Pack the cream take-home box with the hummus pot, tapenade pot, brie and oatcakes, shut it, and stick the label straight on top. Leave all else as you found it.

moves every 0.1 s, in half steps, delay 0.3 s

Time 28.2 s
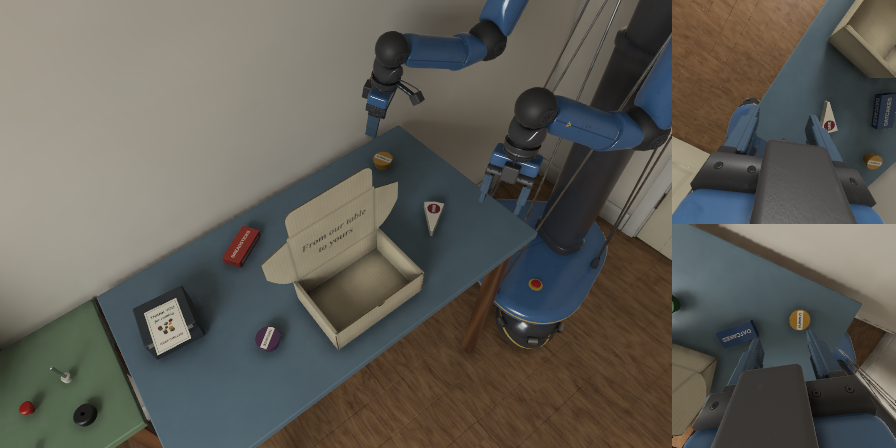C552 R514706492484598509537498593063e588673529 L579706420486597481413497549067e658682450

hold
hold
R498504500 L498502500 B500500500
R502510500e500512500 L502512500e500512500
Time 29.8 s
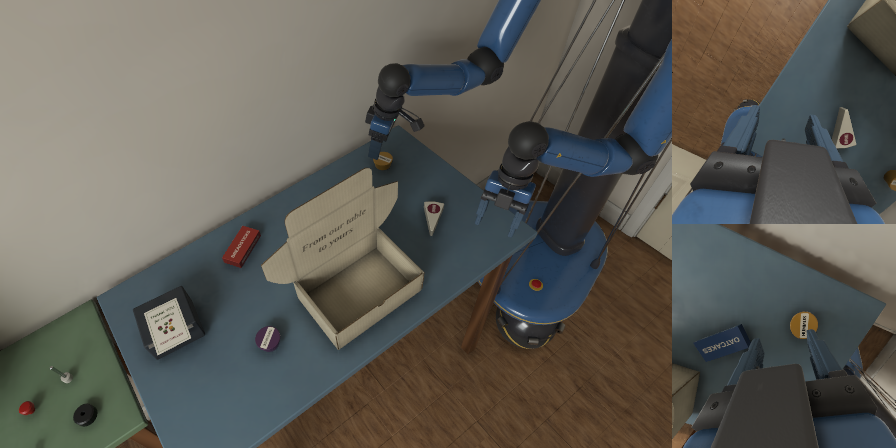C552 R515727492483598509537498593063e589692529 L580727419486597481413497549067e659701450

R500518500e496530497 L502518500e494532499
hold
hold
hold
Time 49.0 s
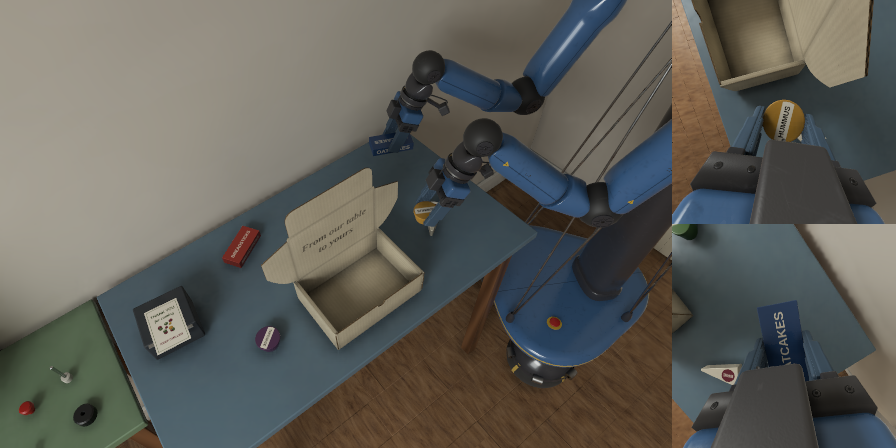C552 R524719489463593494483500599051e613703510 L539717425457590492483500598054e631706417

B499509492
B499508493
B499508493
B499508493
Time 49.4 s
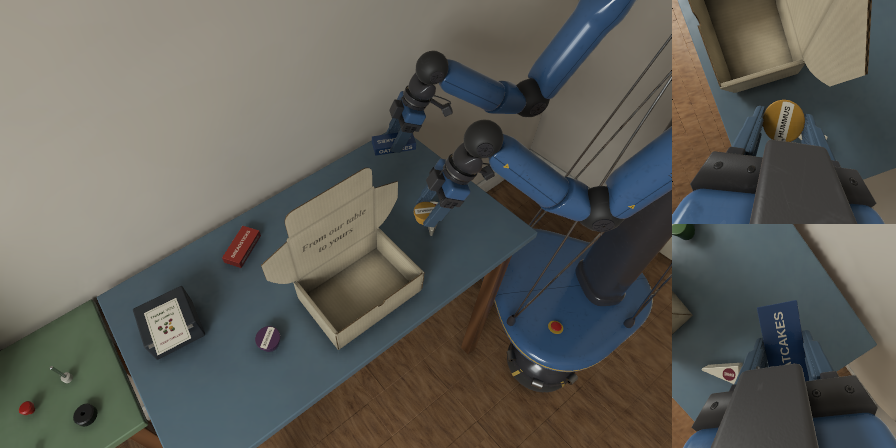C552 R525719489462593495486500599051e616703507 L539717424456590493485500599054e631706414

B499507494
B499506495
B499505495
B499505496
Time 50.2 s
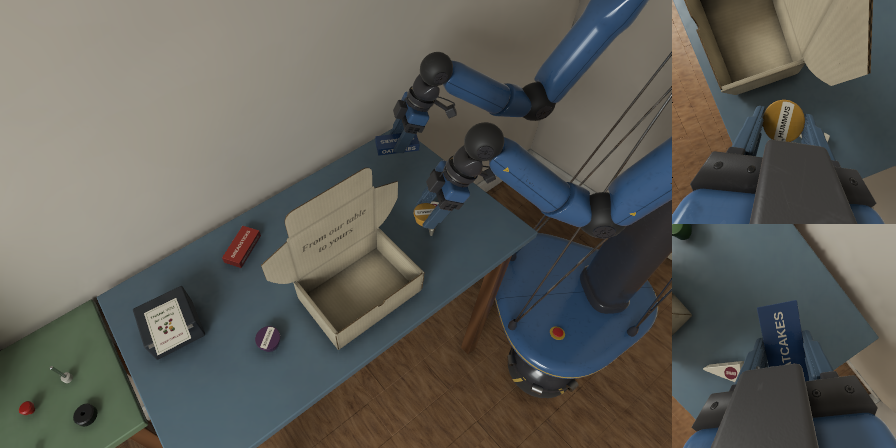C552 R528719488462593496489500599051e619703503 L539717424456590495489500599054e631706410

hold
hold
hold
hold
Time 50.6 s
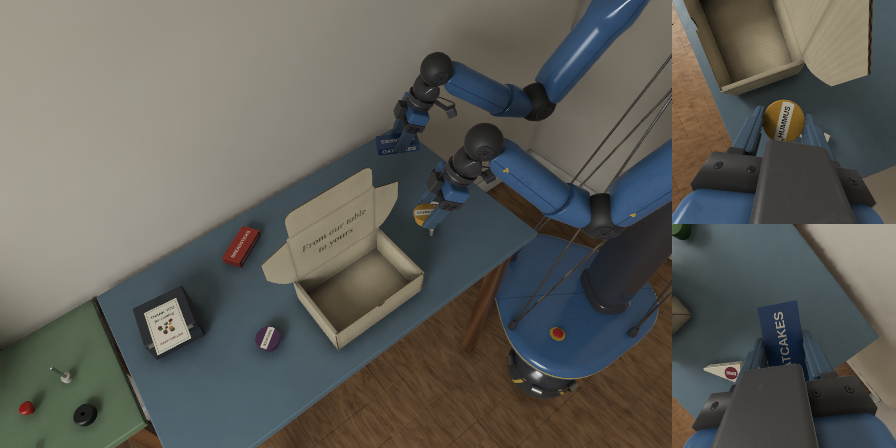C552 R528719488462593496490500599051e619703503 L539717424456590495489500599054e630706410

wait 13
B499502498
B497506493
B493513486
B489521479
B486528472
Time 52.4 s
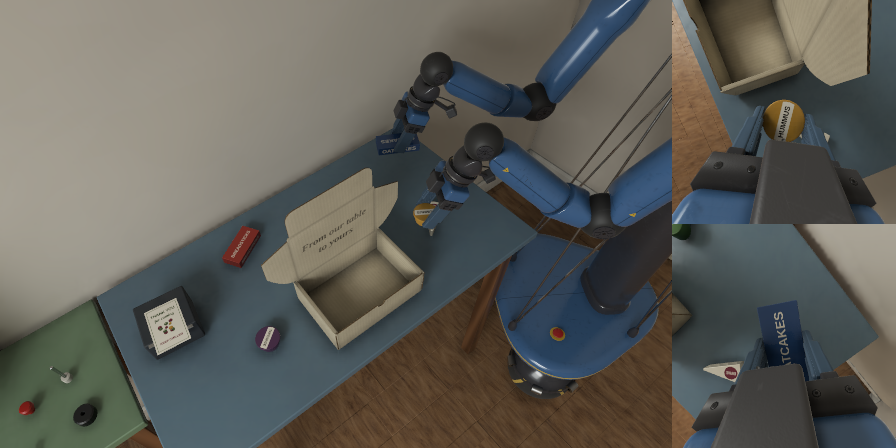C552 R528719488462593496490500599051e619703503 L539717424456590495489500599054e631706410

B483533465
B481537460
B479541456
B478545453
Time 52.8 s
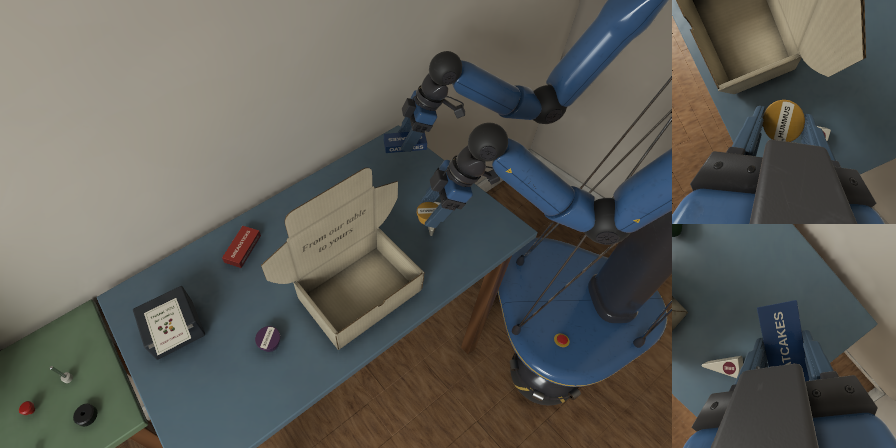C552 R534719490462593498496500600051e627703498 L542717425456590498495500600054e632706404

B477547450
B477548449
B477548449
B477547451
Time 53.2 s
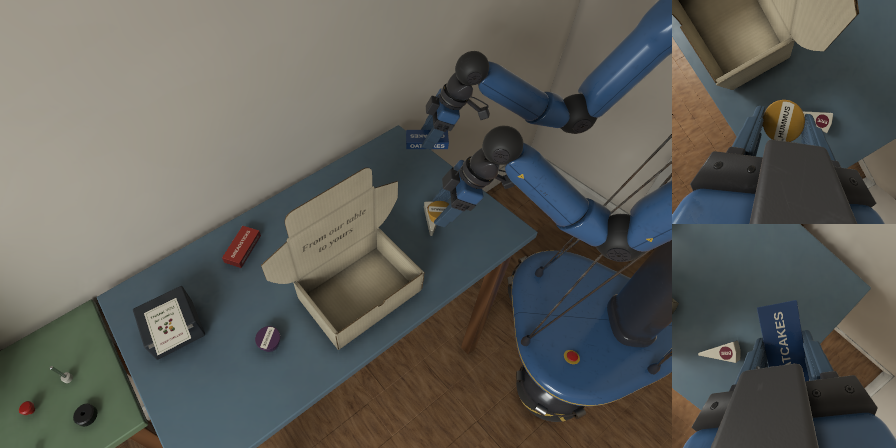C552 R550719491462593503509500600051e642703487 L548717425456590504509500600054e635706393

B478545453
B480541456
B482537460
B484532466
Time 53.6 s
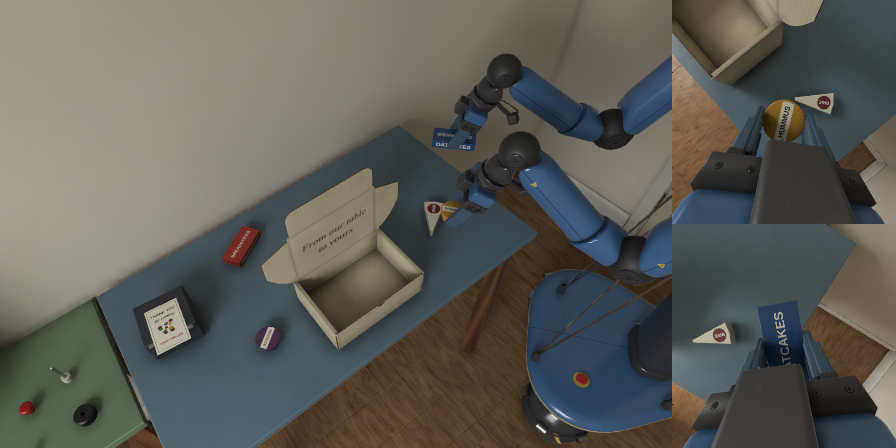C552 R567719489463593510525500597051e658703471 L555717424457590511524500597054e636706380

B486526472
B489520479
B493513486
B497506493
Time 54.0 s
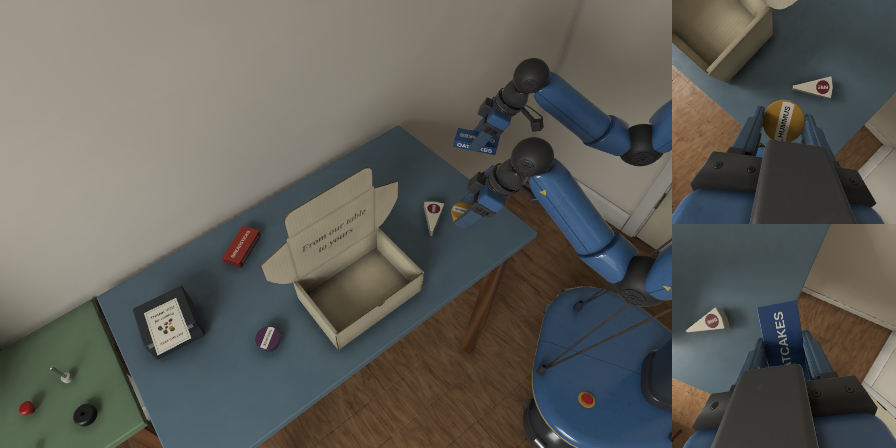C552 R581719486465593514537500593051e668703457 L561717423459590516536500593054e636706369

B499503497
B500506498
B500512495
B500518492
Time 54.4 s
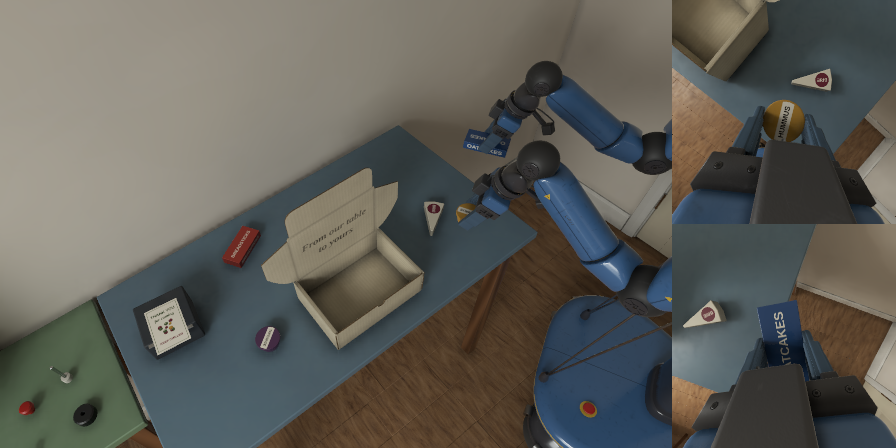C552 R586719484465593516541500591051e672703451 L563717422460590518540500591054e635706365

B500525490
B500530488
B501535485
B501539483
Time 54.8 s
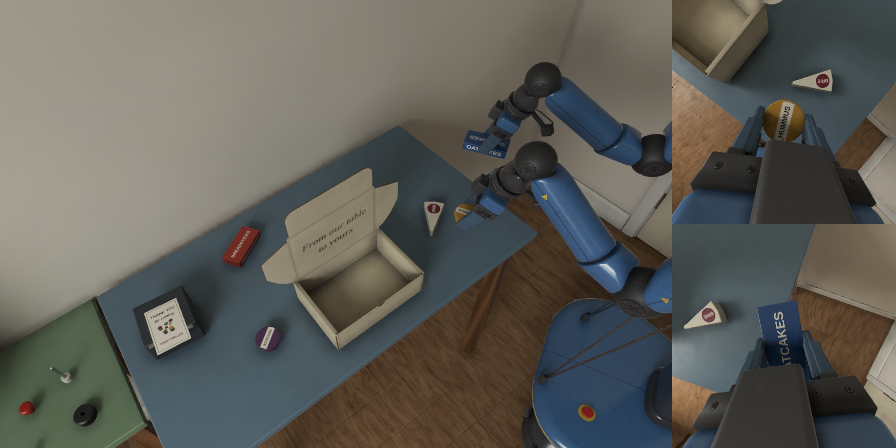C552 R585719483466593516542500591051e671703448 L562717421460590518542501591054e633706362

B501543481
B501547479
B502552478
B502555476
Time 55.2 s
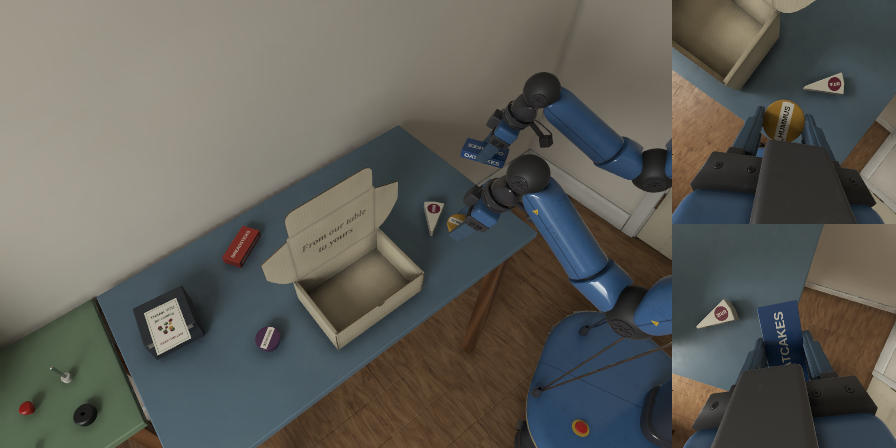C552 R582719474466593517546500589051e666703436 L556717414461590520546500589054e625706352

B502558475
B502561474
B502563473
B502565471
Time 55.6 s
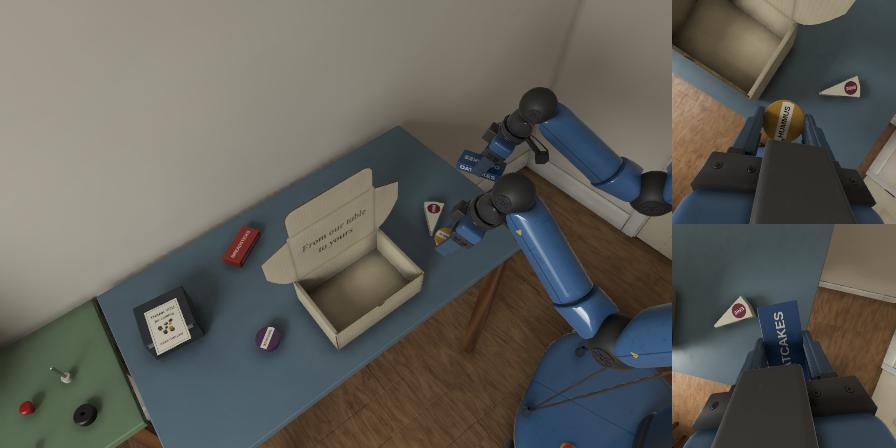C552 R578719462468593520552500585051e659703419 L547717404462590523552500586054e612706337

B502566471
B502567471
B502567471
B502566471
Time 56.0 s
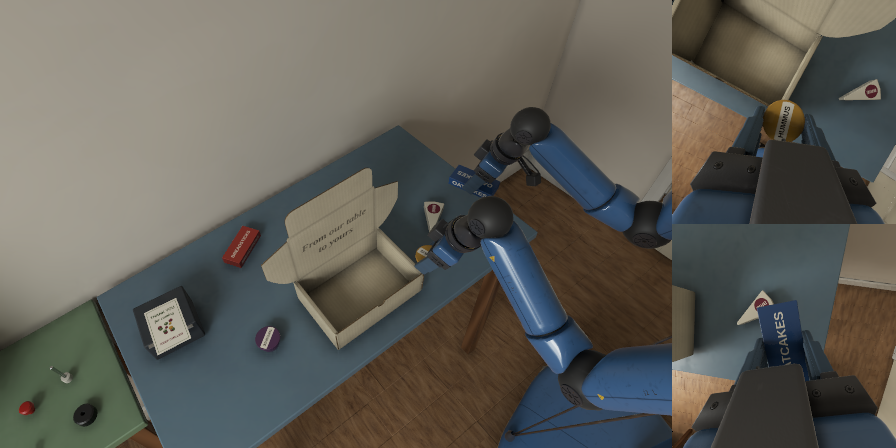C552 R571719448470593522559500581051e648703398 L536717393464590526559500581054e594706321

B503566472
B503565472
B502563472
B501560473
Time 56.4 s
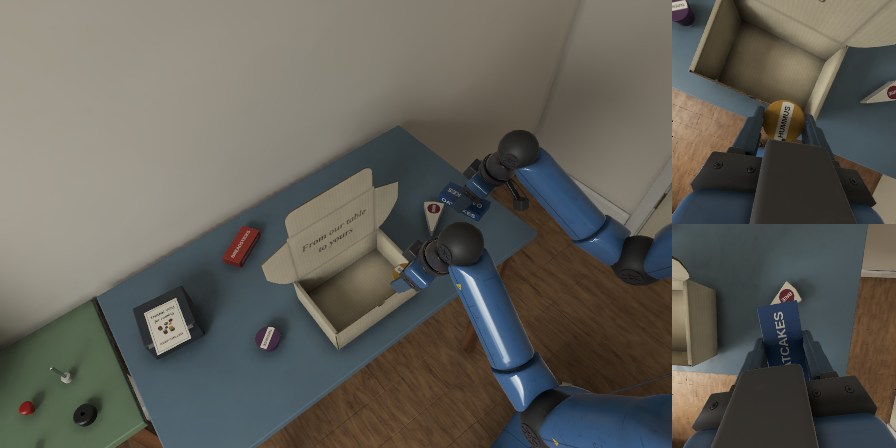C552 R562719434472593525566500575051e635703377 L522717382467590529566500575054e574706305

B501558475
B502555477
B502551478
B501547479
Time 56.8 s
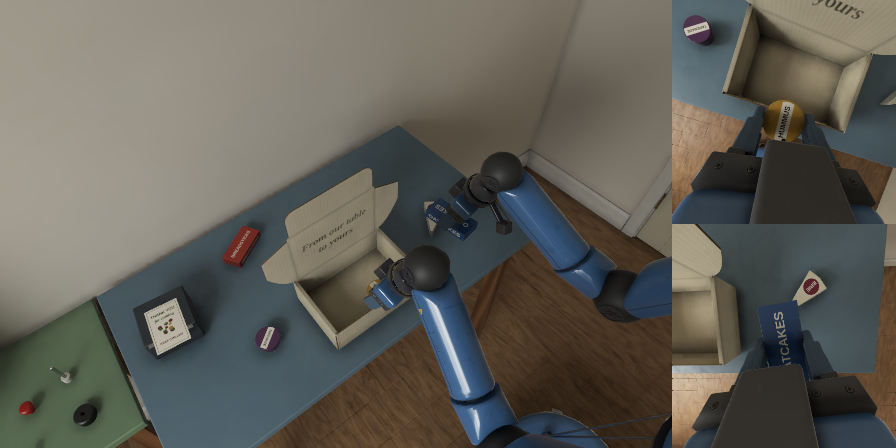C552 R553719421474593527572500569051e620703358 L509717373469590532572500570054e554706292

B501543481
B501539483
B501534486
B500529488
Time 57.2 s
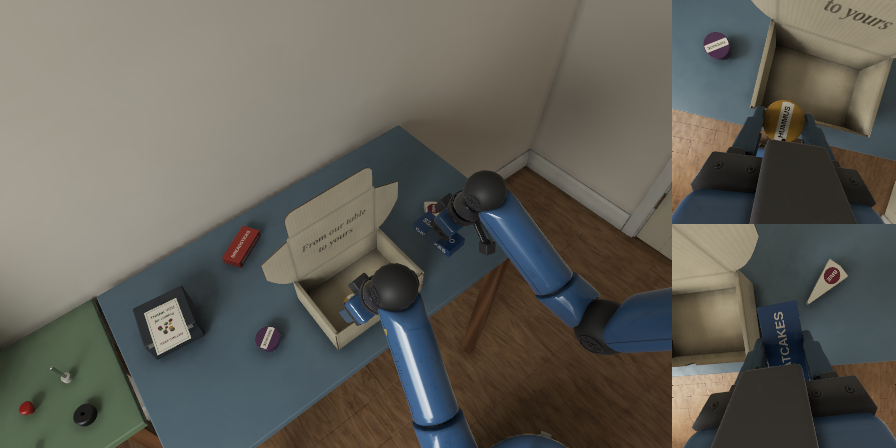C552 R544719412476593529577500564051e607703344 L497717366472590534577500564054e537706283

B500523490
B500517492
B500512495
B500506497
